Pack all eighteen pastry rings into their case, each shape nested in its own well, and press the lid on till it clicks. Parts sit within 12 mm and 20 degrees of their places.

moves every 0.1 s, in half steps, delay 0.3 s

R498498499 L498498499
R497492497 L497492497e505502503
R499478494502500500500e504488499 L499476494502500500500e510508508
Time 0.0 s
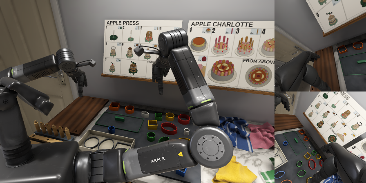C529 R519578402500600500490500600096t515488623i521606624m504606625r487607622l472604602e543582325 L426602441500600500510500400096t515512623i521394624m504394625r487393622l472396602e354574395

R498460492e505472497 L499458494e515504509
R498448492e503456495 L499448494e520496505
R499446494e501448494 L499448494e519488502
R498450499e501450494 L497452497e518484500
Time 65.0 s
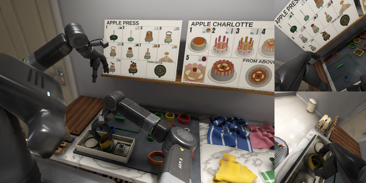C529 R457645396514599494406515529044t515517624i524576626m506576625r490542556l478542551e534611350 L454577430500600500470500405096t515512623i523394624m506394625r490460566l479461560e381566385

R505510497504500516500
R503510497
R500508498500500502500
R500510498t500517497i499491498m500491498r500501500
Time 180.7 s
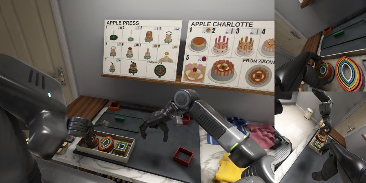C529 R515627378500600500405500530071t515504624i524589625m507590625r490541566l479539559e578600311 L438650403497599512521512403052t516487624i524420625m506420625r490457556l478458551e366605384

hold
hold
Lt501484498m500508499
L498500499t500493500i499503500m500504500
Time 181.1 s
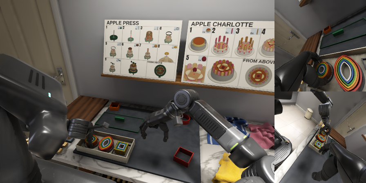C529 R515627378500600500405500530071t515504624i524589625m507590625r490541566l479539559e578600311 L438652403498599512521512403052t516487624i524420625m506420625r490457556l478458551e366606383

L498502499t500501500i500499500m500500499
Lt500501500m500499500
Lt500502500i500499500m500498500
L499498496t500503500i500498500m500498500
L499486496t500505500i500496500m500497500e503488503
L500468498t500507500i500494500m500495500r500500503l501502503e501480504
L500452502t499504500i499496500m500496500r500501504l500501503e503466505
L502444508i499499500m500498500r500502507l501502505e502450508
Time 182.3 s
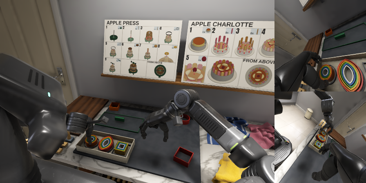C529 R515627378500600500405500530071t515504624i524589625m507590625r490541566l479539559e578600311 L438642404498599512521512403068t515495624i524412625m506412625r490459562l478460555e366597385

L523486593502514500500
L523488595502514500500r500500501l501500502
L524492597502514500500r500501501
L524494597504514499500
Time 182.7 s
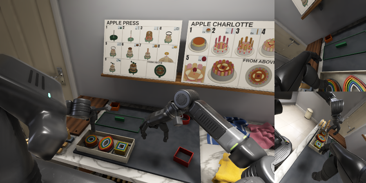C529 R515627378500600500405500530071t515504624i524589625m507590625r490541566l479539559e578600311 L442637420498599512513512402067t515495624i524412625m506412625r490459564l478460558e367594385

L523498595504516499500r500501501
L523500595502516500500
L523502595502514500500
L524504597504514499500
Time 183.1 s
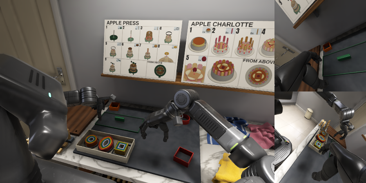C529 R515627378500600500405500530071t515504624i524589625m507590625r490541566l479539559e578600311 L448636441499599513503513401067t515495624i524412625m506412625r490460566l479461559e373594387

L524508597504514499500
L523510593501514498500e569502512
L521512584501512498500
L517512570504510499500
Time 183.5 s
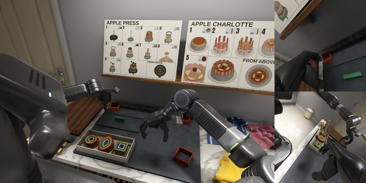C529 R515627378500600500405500530071t515504624i524589625m507590625r490541566l479539559e578600311 L453637462500599513492513401067t515495624i524412625m506412625r490460566l479461559e384596390

L511520547504508499500
L507522527
L501522512502502500500
L499516504
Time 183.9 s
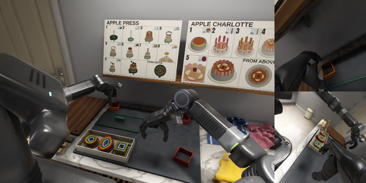C529 R515627378500600500405500530071t515504624i524589625m507590625r490541566l479539559e578599311 L457640479502599513484513402067t515495624i524412625m506412625r490460566l479461559e398597391

L500508500
L500504498
hold
hold
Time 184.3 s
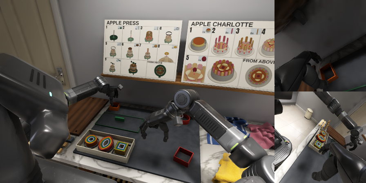C529 R515627378500600500405500530071t515504624i524589625m507590625r490541566l479539559e578599311 L458644482503599514482514403067t515495624i524412625m506412625r490460566l479461559e400599391

hold
hold
hold
L497496497
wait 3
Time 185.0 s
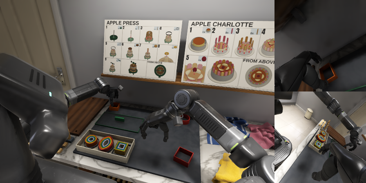C529 R515627378500600500405500530071t515504624i524589625m507590625r490541566l479539559e578599311 L458645482503599514482514403067t515495624i524412625m506412625r490460566l479461559e400599391

L498510499
L498524499
L498534499
L498534499
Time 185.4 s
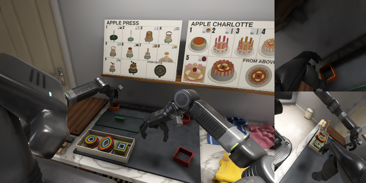C529 R515627378500600500405500530071t515504624i524589625m507590625r490541566l479539559e578599311 L458645482503599514482514403067t515495624i524412625m506412625r490460566l479461559e400599391

L498522499
L500510498
hold
hold
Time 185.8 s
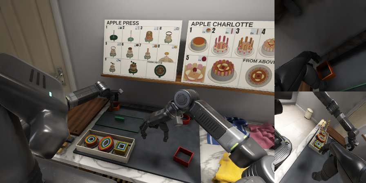C529 R515627378500600500405500530071t515504624i524589625m507590625r490541566l479539559e578599311 L458652482503599514482514403067t515495624i524412625m506412625r490460566l479461559e401603390

hold
L497498497t500495500i500505500m500505500
hold
L498500499i500505500m500505500
L498500499t500496500i500505500m500505500
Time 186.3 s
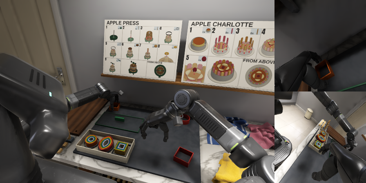C529 R515627378500600500405500530071t515504624i524589625m507590625r490541566l479539559e578599311 L458653482503599514482514403065t515494624i524414625m506413625r490460566l479461559e401603390

L500502498t500501500i500505500m500505500
Lt500498500i500501500m500501500
Lt500490500i500503500m500503500r500499498l500500499
L497496497t501482499i500505500m500505499r500500497l500500497
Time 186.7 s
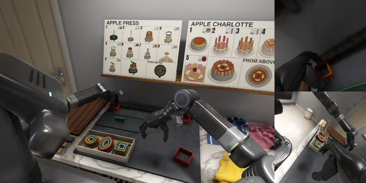C529 R515627378500600500405500530071t515504624i524589625m507590625r490541566l479539559e578599311 L458653482503599514482514403057t515491624i524419625m506419625r490460566l479461559e401603390

L498482499t501481498i499507499m500507498r500500497l501500497
L498464499t501482498i499510499m500509498r500500497
L501446494m500510498r500500497l501499498
L501442487500502500500l500500498e488468503
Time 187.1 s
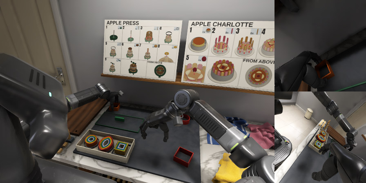C529 R515627378500600500405500530071t515504624i524589625m507590625r490541566l479539559e578600311 L458652482503599514482514403055t515488625i524419626m506419625r490460563l479460557e401603390

L505446470r500500497l500500498
L509458446499502502500l500500498
L516472422497502503500
L520480406497504503500r500499498l500499498
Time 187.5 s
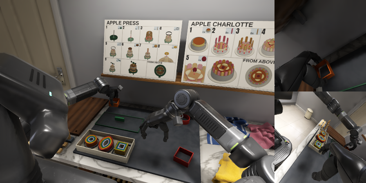C529 R515627378500600500405500530071t515504624i524589625m507590625r490541566l479539559e578599311 L458641479503599514481514403054t515488625i524419625m507419625r490460560l479460555e397597391

L521486400497504503500
L520488398497504505500e472490496
L522490398497504505500r500499499l500499499e479488497
L524492397497504503500e489492499
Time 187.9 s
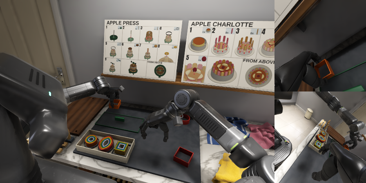C529 R515627378500600500405500530071t515504624i524589625m507590625r490541566l479539559e578599311 L462637463501599513479513403054t515488625i524419625m507419625r490459558l478459552e390596391

L522496398497504503500e494496499
L523496400497504503500r500499499e504496501
L523500400495504505500e509498502
L524502397e515498502
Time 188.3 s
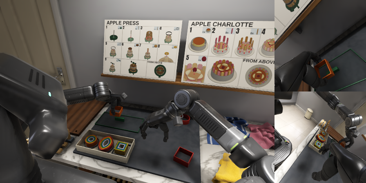C529 R515627378500600500405500530071t515504624i524589625m507590625r490541566l479539559e578599311 L467636439499599512476511404054t515488625i524419625m507419625r490458557l478458551e384594390

L524506395497504505500
L524506395497504505500
L522508398497504503500
L521510402497504503500e540504505
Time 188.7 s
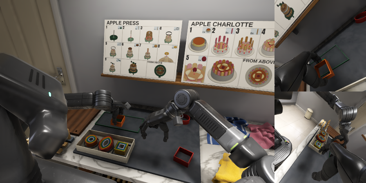C529 R515627378500600500405500530071t515504624i524589625m507590625r490541566l479539559e578599311 L471636421497599510474509404054t515488625i524419625m507419625r490458556l478458551e386593390

L520512413497504503500e544502502
L516510430497504503500
L509510452
L504514472
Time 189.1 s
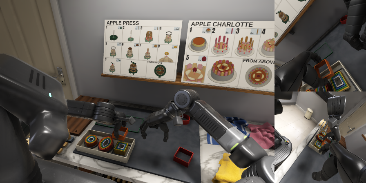C529 R515627378500600500405500530071t515504624i524589625m507590625r490541566l479539559e578600311 L476639398494599509470507405054t515488625i524420625m507419625r490458556l478458551e395594391

L501512487
L499508496
L498504499
Lt502482497m499509498r499499499
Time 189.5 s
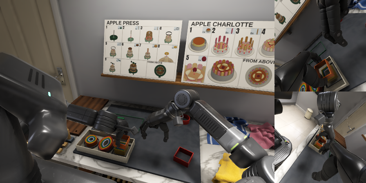C529 R515627378500600500405500530071t515504624i524589625m507590625r490541566l479539559e578599311 L478641391494600508469506405054t515488625i524419625m507419625r490458556l478458551e399596391

hold
hold
hold
L498500500
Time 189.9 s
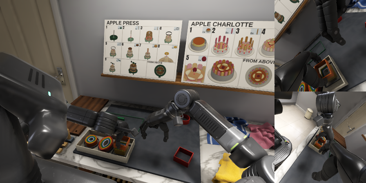C529 R515627378500600500405500530071t515504624i524589625m507590625r490541566l479539559e578599311 L478642391494600508469505405054t516488624i523419625m506419625r490457556l478458551e399597391

L497504503498502500500
L495508503498504499500
L497510503
L496508499
L495504497
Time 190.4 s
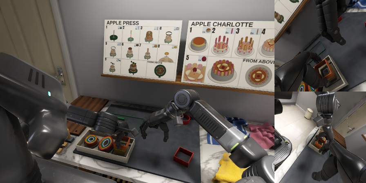C529 R515627378500600500405500530071t515504624i524589625m507590625r490541566l479539559e578599311 L478643391494600507469505405054t516488624i523419625m506420625r490457556l478458551e398597391

L490502494
L490504494503500495500t500482498
L491506496506500490500
L493510498507500486500
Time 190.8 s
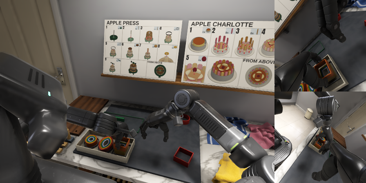C529 R515627378500600500405500530071t515504624i524589625m507590625r490541566l479539559e578599311 L477645391495600507468505405054t516488624i523419625m506420625r490457556l478458551e397599391

L498498499500500500500
hold
hold
hold
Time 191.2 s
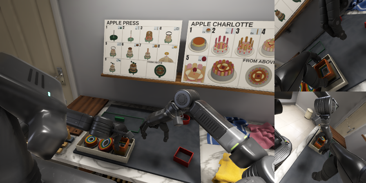C529 R515627378500600500405500530071t515504624i524589625m507590625r490541566l479539559e578599311 L477646391501599510468510406054t516488624i523419625m506419625r490457556l478458551e394600390

hold
hold
L496490499501500498500
L496484499501500496500
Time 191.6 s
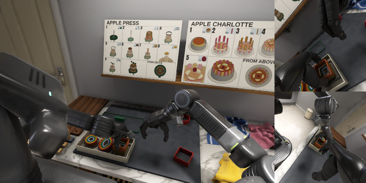C529 R515627378500600500405500530071t515504624i524589625m507590625r490541566l479539559e578599311 L477646391498600508468507406054t515489624i523419625m506420625r490457556l478458551e395600391

L494484501496500491500
L493490506492500485500
L490496509490500484500
L490496509492500483500
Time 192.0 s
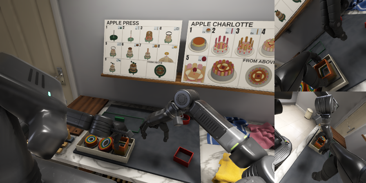C529 R515627378500600500405500530071t515504624i524589625m507590625r490541566l479539559e578599311 L477644391500600509468508406054t515489624i523419625m506420625r490457556l478458551e393599391

L493494504495500489500
hold
hold
hold
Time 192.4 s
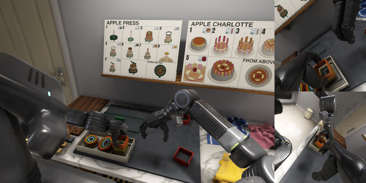C529 R515627378500600500405500530071t515504624i524589625m507590625r490541566l479539559e578599311 L476643392510599503469506405054t515489624i523419625m506420625r490457556l478458551e387601390

hold
Lt499482498
hold
hold
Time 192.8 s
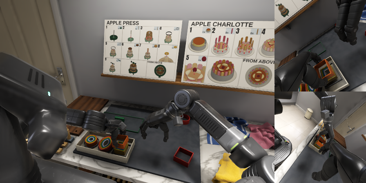C529 R515627378500600500405500530071t515504624i524589625m507590625r490541566l479539559e578599311 L476643392512599502469506405054t515489624i523419625m506420625r490457556l478458551e385601389

L498500499
L498504499
L497508497500500498500
L498510499
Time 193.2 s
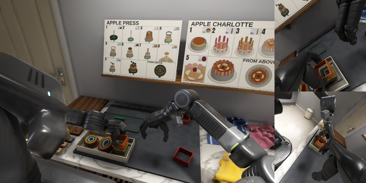C529 R515627378500600500405500530071t515504624i524589625m507590625r490541566l479539559e578599311 L475643392512599502469506405054t514489624i523420625m506419625r490457556l478458551e385602389

L499508496t502482498
L502502493500500500500
L503500489
L503500489
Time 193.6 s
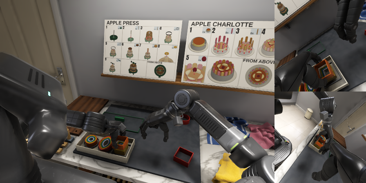C529 R515627378500600500405500530071t515504624i524589625m507590625r490541566l479539559e578599311 L475645392513599502469506405054t514489624i523420625m506419625r490457556l478458551e385603389

L501504489505500503500
L502506491512500505500
L501508496514500507500
L498508499514500507500
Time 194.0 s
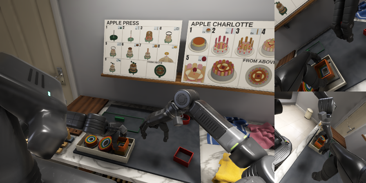C529 R515627378500600500405500530071t515504624i524589625m507590625r490541566l479539559e578599311 L476645391512599502469506405054t514489624i523420625m506420625r490457556l478458551e387604389

L498508500510500506500
L498508499e504498501
L498510499
L498510499
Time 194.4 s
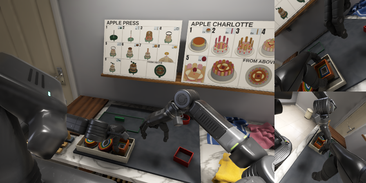C529 R515627378500600500405500530071t515504624i524589625m507590625r490541566l479539559e578599311 L476647390508599510469512406054t514489624i523420625m506420625r490457556l478458551e390604390

L498510499
L498510499
L498510499
L500508498
